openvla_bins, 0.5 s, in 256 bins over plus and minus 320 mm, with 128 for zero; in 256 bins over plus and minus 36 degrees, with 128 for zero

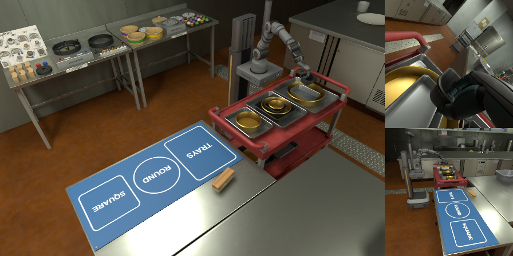R 755 -340 1838, 10 80 59, 55 45 -70, 0, tips 13 29 105, 17 38 99, 4 38 96. Base. Camera 1990, -5 -75 -66

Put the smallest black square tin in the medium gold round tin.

128 128 128 128 128 128 0 128 128 128 128 128 128 128 128 128 128 121 128
